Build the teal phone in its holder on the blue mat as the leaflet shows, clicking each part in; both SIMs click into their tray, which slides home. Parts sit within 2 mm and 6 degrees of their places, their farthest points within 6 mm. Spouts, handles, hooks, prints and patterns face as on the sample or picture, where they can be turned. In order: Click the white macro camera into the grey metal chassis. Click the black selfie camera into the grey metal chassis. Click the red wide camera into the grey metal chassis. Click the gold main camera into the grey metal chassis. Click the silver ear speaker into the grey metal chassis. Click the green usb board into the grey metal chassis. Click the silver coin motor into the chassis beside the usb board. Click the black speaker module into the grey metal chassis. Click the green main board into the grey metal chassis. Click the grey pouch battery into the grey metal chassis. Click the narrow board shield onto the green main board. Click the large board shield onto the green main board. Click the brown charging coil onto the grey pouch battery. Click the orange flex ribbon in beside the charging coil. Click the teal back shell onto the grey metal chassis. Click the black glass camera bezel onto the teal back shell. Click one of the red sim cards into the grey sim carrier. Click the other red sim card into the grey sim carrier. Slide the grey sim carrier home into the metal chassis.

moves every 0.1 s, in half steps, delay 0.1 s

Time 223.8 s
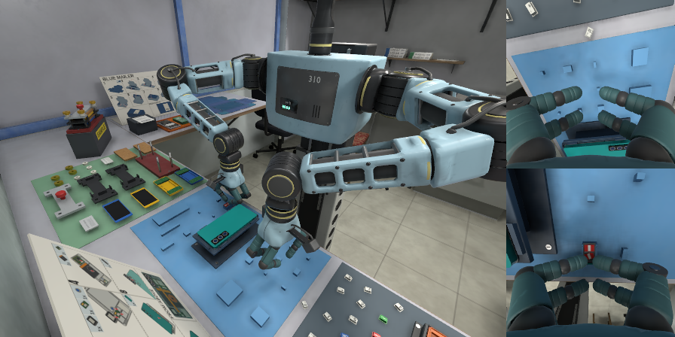C532 R483625403500600501423500564006t519489610i519510609m481510609r481490609e434540453 L514611337501600501422501438019t519518610i519482609m481482609r481518609e586532325

R501484503
Rt500501500
R502492501
hold
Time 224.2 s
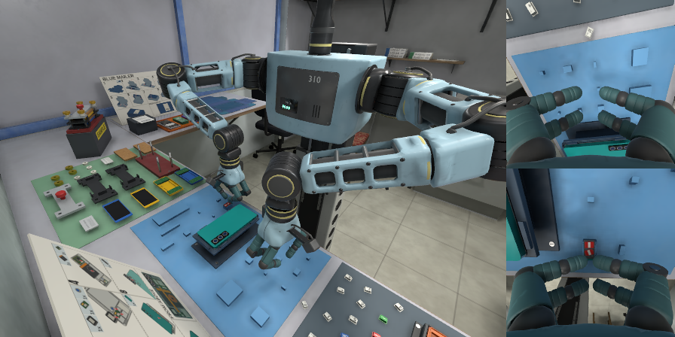C532 R483622403500600501423500564005t519489609i519510609m481510609r481490609e434539454 L514611337501600501422501438019t519518610i519482609m481482609r481518609e586532325

hold
hold
R499494502500496500500
R498488504500488500500t500496500i500504500m500504500r500496500
R496480505500466500500
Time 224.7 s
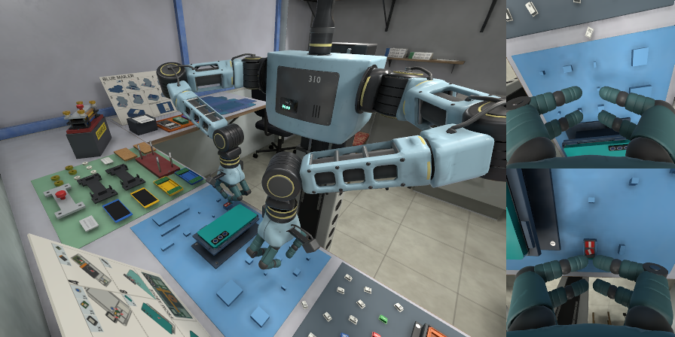C532 R483621403500600501422500562006t519489609i519511609m481511609r481489609e434538454 L514611337501600501422501438019t519518610i519482609m481482609r481518609e586532325

R493474506500444500500
R489478506500418500500e496474509
R485484504500398500500e496476509
R483494503500386500500e496476509
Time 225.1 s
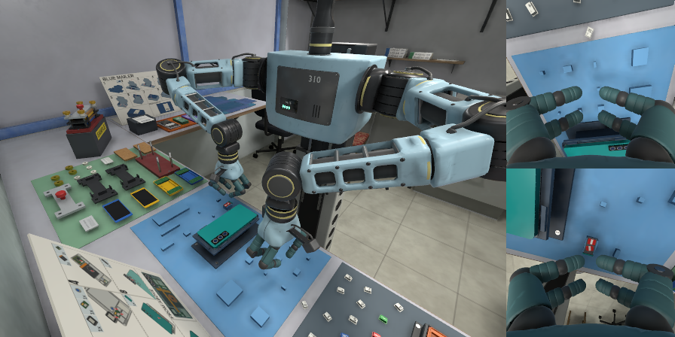C532 R481618404500600501404500527012t519486609i519514609m481514609r481486609e433534456 L514611337501600501422501438019t519518610i519482609m481482609r481518609e586532325

R482498501498382499500e499482506
R483500499499382497500e501484503
R485502495500384500500
R485508494500394500500
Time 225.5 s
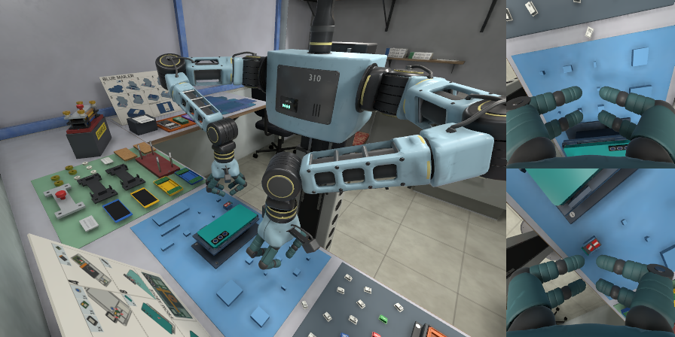C532 R478618404501600501407501463012t519486609i519514609m481514609r481486609e433532457 L514611337501600501422501438019t519518610i519482609m481482609r481518609e585532325

R488516493500408500500
R492520494500434500500
R497520497500458500500
R500516500
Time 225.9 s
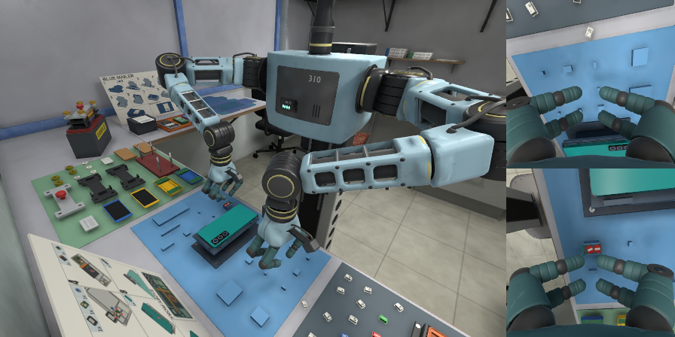C532 R476621402500600501431501427012t519486609i519514609m481514609r481486609e433532455 L514611337501600501422501438019t519518610i519482609m481482609r481518609e586532325

R502512501
hold
R502504501
hold
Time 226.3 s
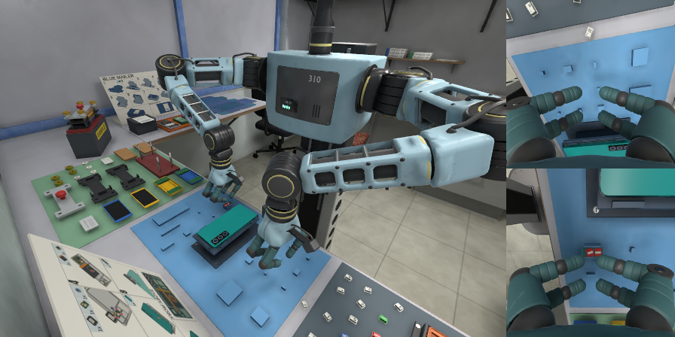C532 R476622402500600501434501425012t519486609i519514609m481514609r481486609e433533455 L514611337501600501422501438019t519518610i519482609m481482609r481518609e586532325

hold
hold
R501506503t500505500i500495500m500495500r500505500
R501512503498500499500
R501516503t500505500i500495500m500495500r500505500
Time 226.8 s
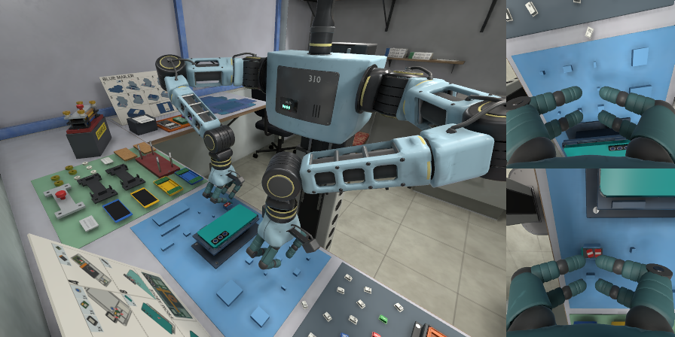C532 R476623402500600501434501425006t519489609i519511609m481511609r481489609e433533455 L514611337501600501422501438019t519518610i519482609m481482609r481518609e586532325

R501514503t500505500i500495500m500495500r500505500
R501518503t500505500i500495500m500495500r500505500
R501524503t500502500i500497500m500497500r500503500
R501528503t500502498i500497498m500497498r500503498
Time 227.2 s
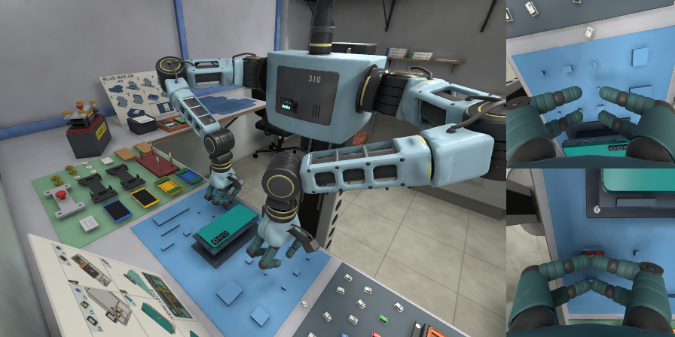C532 R476626402501600500434501425000t519494609i519507609m481507610r481493609e433535454 L514611337501600501422501438019t519518610i519482609m481482609r481518609e586532325

R501530503t500502498i500496497m500496497r500504497
R501532503t499503499i500494498m500494496r500506496
R499532502t499503500i500494498m500493495r500506495
R499530502i500495500r500506496
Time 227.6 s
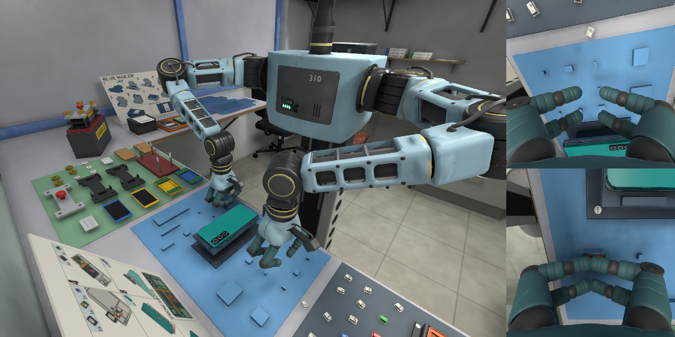C532 R477628402501600499434500425000t518495604i519506604m481506609r481494609e433536455 L514611337501600501422501438019t519518610i519482609m481482609r481518609e585532325

Rm500494496
R499516502t501500504i500497503m500497497r500503497
R499504502t501497505i500501504m500501499r500499499
R499494502t500494505i500504505m500504500r500496500 L498500499
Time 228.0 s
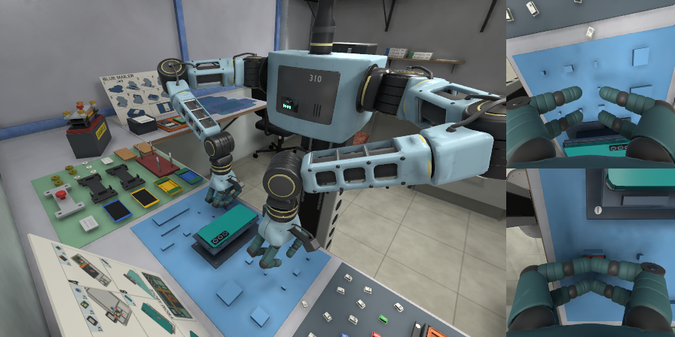C532 R477628402502600498434500425000t519495603i519506603m481506609r481494608e433536455 L514611337501600501422501438019t519518610i519482609m481482609r481518609e585532325

R499488502i500505506m500504501r500496501
R500486504t500494505
R502484505t500495505
R503482503i500503502m500501500r500499500
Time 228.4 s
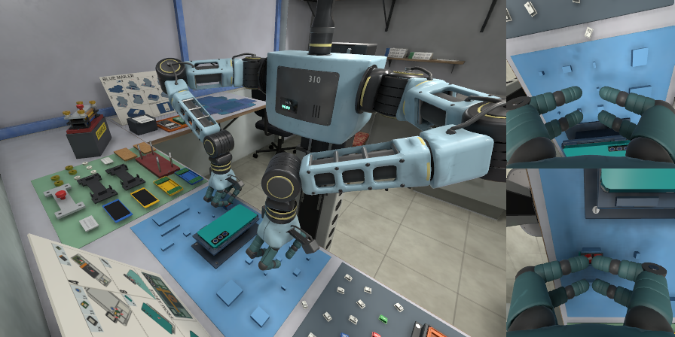C532 R476626402501600500434501425004t519490609i519509608m481510609r481490609e433535455 L514612337501600501422501438019t519518610i519482609m481482609r481518609e585532325

R501480503t500500501i500501501e501482498
R502482501t500501499e502484496
R502484501
R502490501t500501499
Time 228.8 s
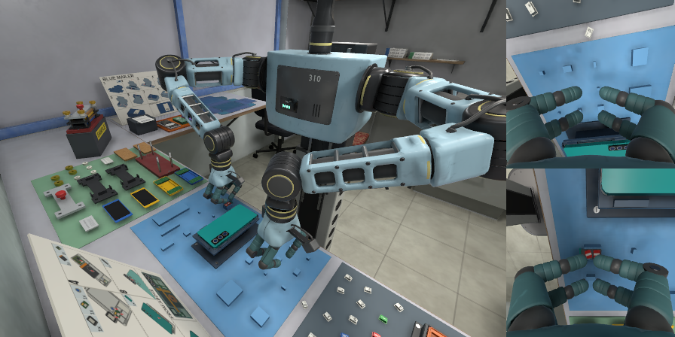C532 R476623402501600500434501425006t518489610i519511610m481510609r481490609e433533455 L514611337501600501422501438019t519518610i519482609m481482609r481518609e585532325

R499492502i500500499
hold
hold
hold
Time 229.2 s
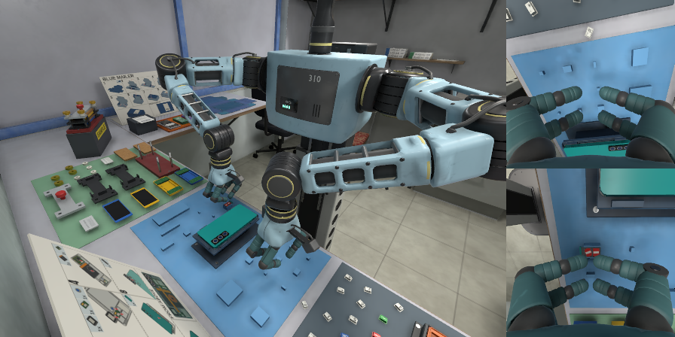C532 R476622402501600500434501425006t518489609i519511609m481510609r481490609e433532455 L514611337501600501422501438019t519518610i519482609m481482609r481518609e585532325

R504494502500504500500
R503488503500512500500t500496500i500503500m500504500r500496500
R507480505500534500500
R509474509500558500500
R513478510499584502500
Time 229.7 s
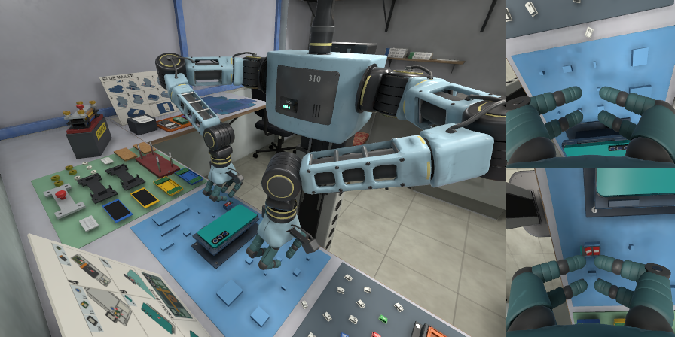C532 R476621402501600500429501429010t518486609i519513609m481513609r481487609e433532456 L514611337501600501422501438019t519518610i519482609m481482609r481518609e585532325

R517484512499602502500i500501500
R520492509500614500500
R521498507500618500500e499512497
R521500503500620500500e500512489
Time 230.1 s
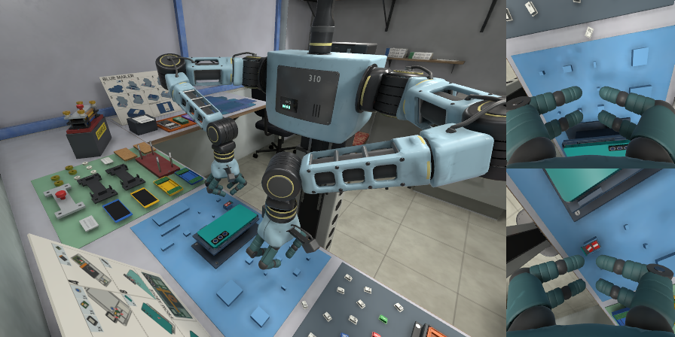C532 R479618404500600500404500474013t518485609i519514609m481514609r481486609e433533457 L514611337501600501422501438019t519518610i519482609m481482609r481518609e585532325

R522504501500618500500
R519510497500608500500
R517518497500594500500
R510520498500566500500
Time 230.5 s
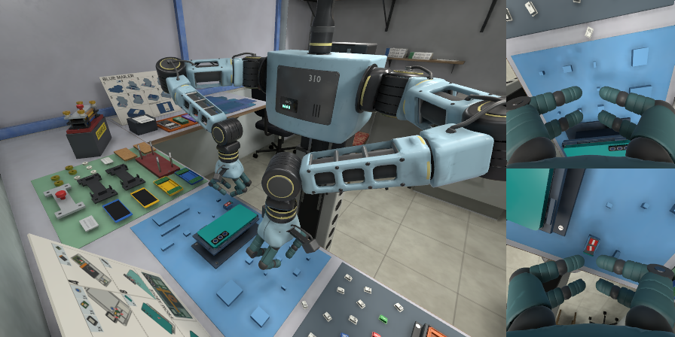C532 R482619404500600500410500544013t518485609i519514609m481514609r481486609e433536455 L514611337501600501422501438019t519518610i519482609m481482609r481518609e585532325

R507518499500542500500
R504514502
R502510501
R501508503
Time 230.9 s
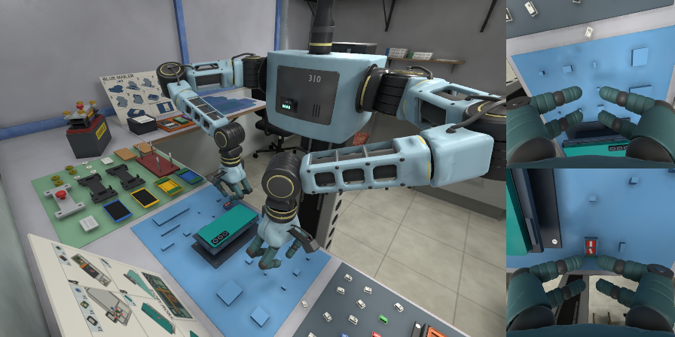C532 R483621403500600500423500564013t518485609i519514609m481514609r481486609e434538454 L514611337501600501422501438019t519518610i519482609m481482609r481518609e585532325

R501506503
hold
hold
hold
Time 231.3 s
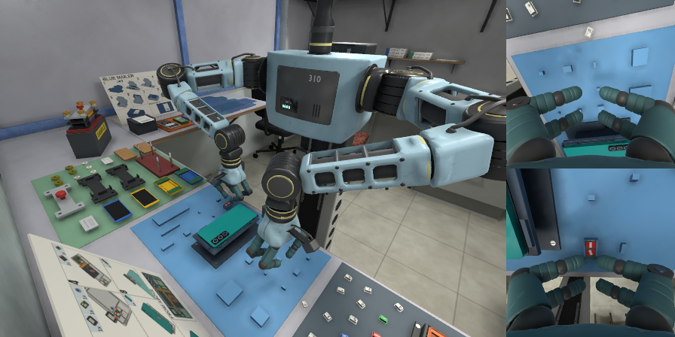C532 R483623403500600500424500565013t518485609i519514609m481514609r481486609e434539454 L514611337501600501422501438019t519518610i519482609m481482609r481518609e585532325

R500506500t500505500i500495500m500495500r500505500
R499512502
R499516502t500505500i500495500m500495500r500505500
R501516503500500500500t500505500i500495500m500495500r500505500
R502518501t500505500i500495500m500495500r500505500
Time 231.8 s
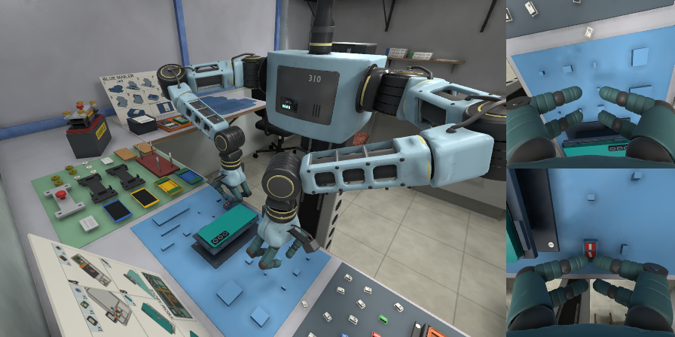C532 R483624403500600500424500565004t518490609i519510609m481510609r481490609e434540454 L514611337501600501422501438019t519518610i519482609m481482609r481518609e585532325

R502524501t500503500i500497500m500497500r500503500
R502528501t500502498i500497498m500497498r500503498
R501532503t500502499i500496498m500496497r500504497
R498534504t500503498i500494497m500494495r500506495
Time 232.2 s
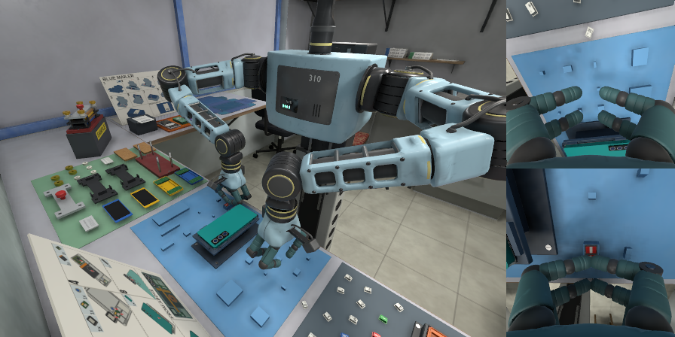C532 R483627403500600500424500565000t518495608i519507608m481507610r481493609e434541453 L514611337501600501422501438019t519518610i519482609m481482609r481518609e585532325

R498536504t500503500m500493495r500506495
Rr500506496
R497500501500500500500m500494496
R497500501t500501504i500496503m500496497r500504497
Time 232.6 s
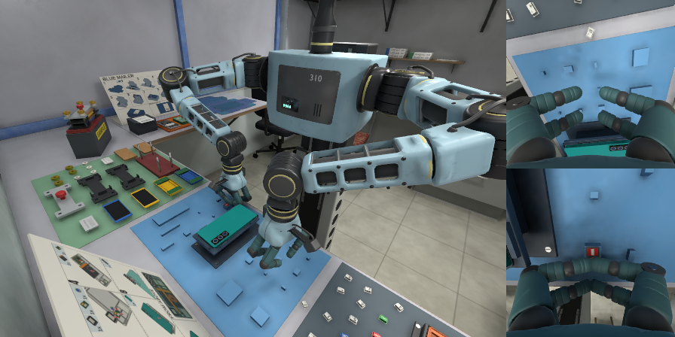C532 R484628403499600498424500565000t518496603i519506603m481505608r481494608e434542453 L515611337500600501422501438019t519518610i519482609m481482609r481518609e585532325

R497500501t501498504i500500504m500500499r500500499
Rt501496504i500502504m500503501r500498501
Rr500498501
Rt500496504
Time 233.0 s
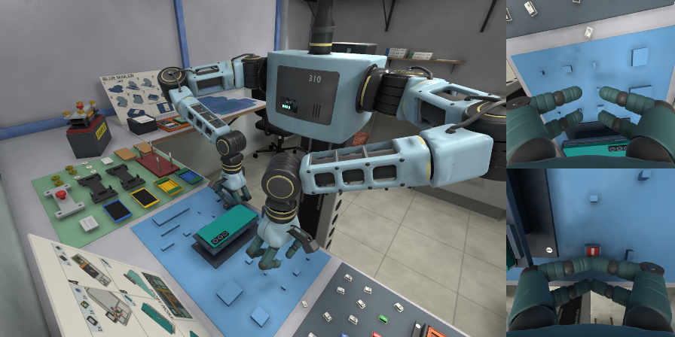C532 R483627402498600498424500565000t519495606i519506606m481507609r481493609e434542453 L514612337501600501422501438019t519518610i519482609m481482609r481518609e585532325

R499504502t499496504i500502503r500499500
R499502502t499495505
R499500502i500503504
R501500503t501495506i500502503
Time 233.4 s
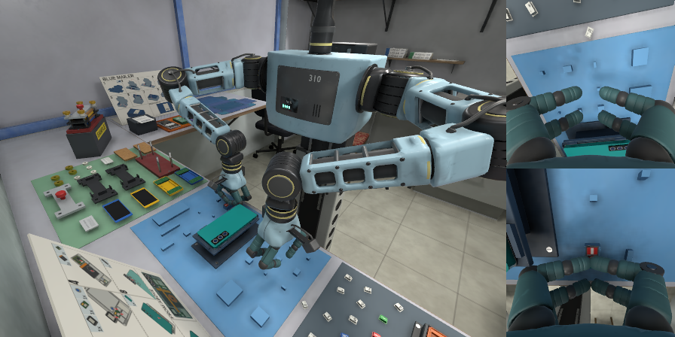C532 R483627402498600498424500565000t518493607i519507607m481508609r481492609e434542453 L514611337501600501422501438019t519518610i519482609m481482609r481518609e585532325

R501500503i500501502
R501498503i500501501
R499498502i500501501
R499496502t501495504
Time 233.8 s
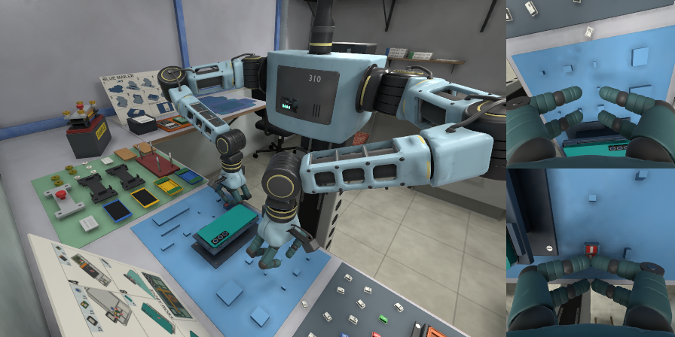C532 R483626403499600498424500565000t518492609i519508609m481508609r481492609e434541454 L514611337501600501422501438019t519518610i519482609m481482609r481518609e585532325

Rt500494503i500502500m500502500r500498500
R501500503503500499500t500493503
R503502503506500496500t500494502
R503500503t500499500
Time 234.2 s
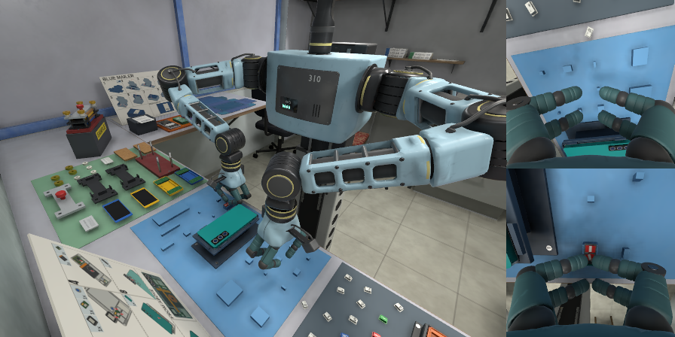C532 R483626403499600499424500565008t519486612i519510609m481510609r481490609e434541454 L514611337501600501422501438019t519518610i519482609m481482609r481518609e585532325

R503494503t500503497
R501486503t500504497
R501482503
R501482503
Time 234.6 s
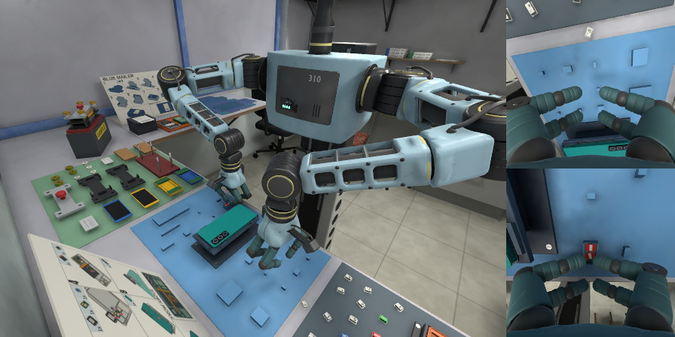C532 R483625403501600501424500565006t519488610i519510609m481510609r481490609e434540454 L514611337501600501422501438019t519518610i519482609m481482609r481518609e585532325

R501484503
R501488503
hold
R500496500
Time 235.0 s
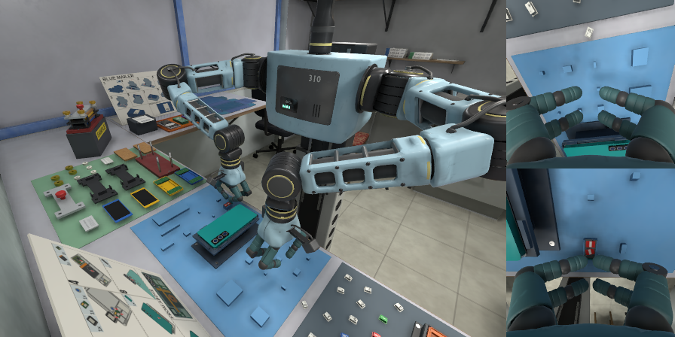C532 R483622403500600501424500565005t519489609i519510609m481510609r481490609e434540454 L514611337501600501422501438019t519518610i519482609m481482609r481518609e585532325

hold
hold
hold
R501502503506488496500t500504500i500496500m500496500r500504500
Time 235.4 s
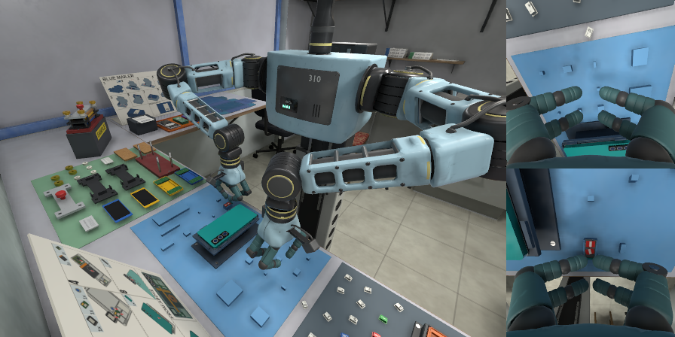C532 R483622403500600501424500565005t519489609i519510609m481510609r481490609e434539454 L514611337501600501422501438019t519518610i519482609m481482609r481518609e585532325

R498506504510476493500t500505500i500495500m500495500r500505500
R498508505513468490500t500505500i500495500m500495500r500505500
R497508503513470490500t500501499i500498499m500498499r500502499
R498508504510480493500t500502498i500497498m500497498r500503498
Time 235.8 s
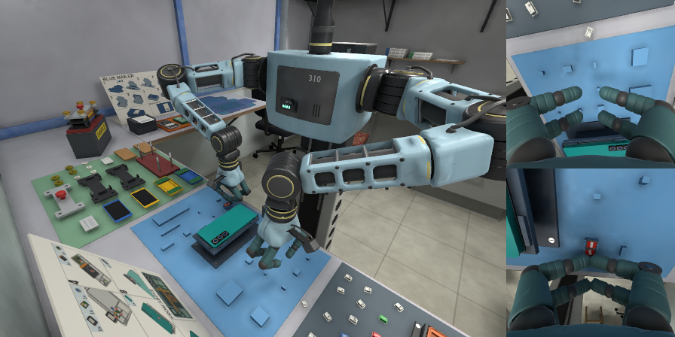C532 R483623404504600506417499555000t519493610i519507610m481507610r481493610e434540454 L514611337501600501422501438019t519518610i519482609m481482609r481518609e585532325

R499508502m500496497
R501506503501496498500i500497498r500503498
R501506503t500502499m500497498
R501506503
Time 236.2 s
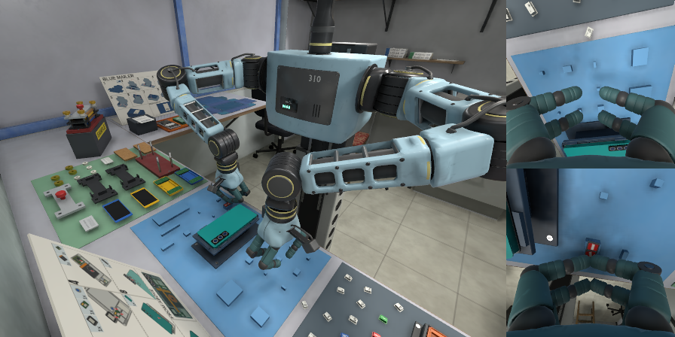C532 R483624404506599510413500549000t519493609i519506609m481506609r481493609e434540453 L514611337501600501422501438019t519518610i519482609m481482609r481518609e585532325

R501510503
R501514503t500502499
R501516503m500498498
R501516503t500503499i500496498m500496498r500504498
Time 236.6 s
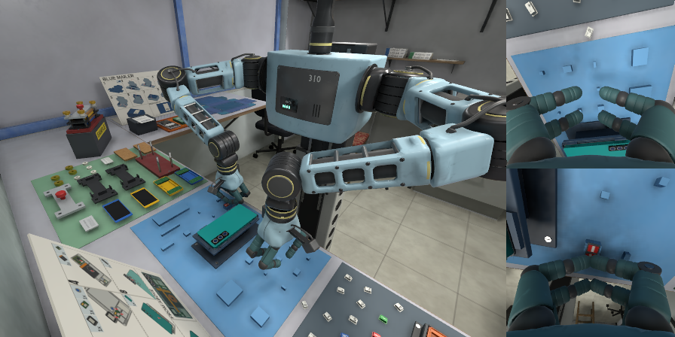C532 R483626404506599510413500549000t519494609i519506609m481506609r481493609e434541453 L514611337501600501422501438019t519518610i519482609m481482609r481518609e585532325

R499520502t500504498i500494497m500494496r500506496
R499520502502504501500i500494497m500493495r500507495
R499518502502508501500
R499516502503516499500
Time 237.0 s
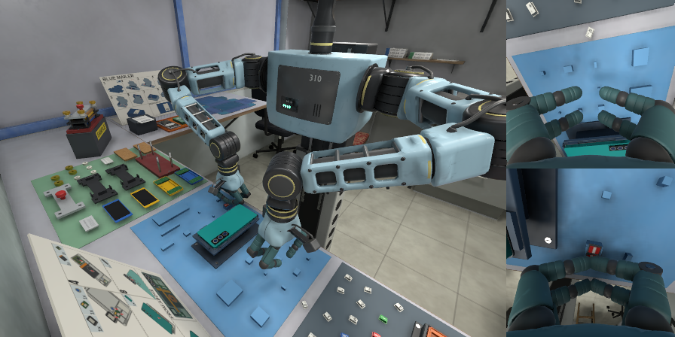C532 R483627404505600508413500550000t519495606i519505606m481505609r481494609e434541452 L514611337501600501422501438019t519518610i519482609m481482609r481518609e585532325

R502514501503520499500
R502514501503524497500e502504496
R502514501503524497500
R502514501503526497500
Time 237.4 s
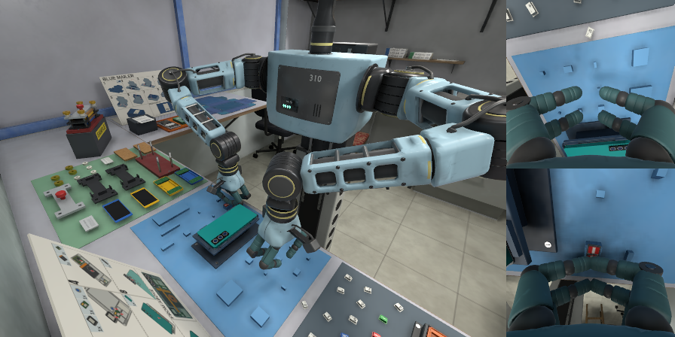C532 R483627403506600507420500560000t519495606i519505606m481505609r481494609e434542452 L514611337501600501422501438019t519518610i519482609m481482609r481518609e585532325

R502514501503526497500
R502514501503524497500
R500514500505522498500
R498514499505520498500
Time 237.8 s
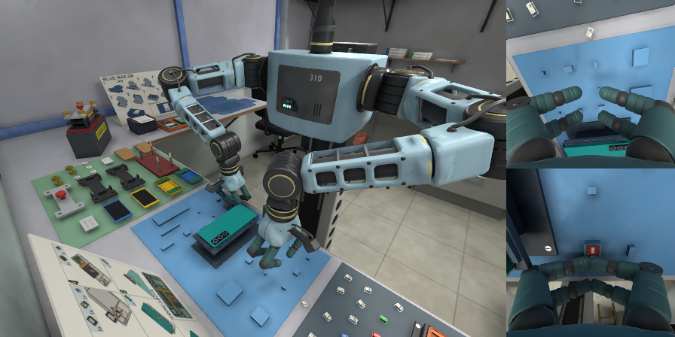C532 R484627403507600506427501568000t519495606i519505606m481505609r481494609e434542453 L514611337501600501422501438019t519518610i519482609m481482609r481518609e585532325

R496514498505518498500
hold
hold
hold
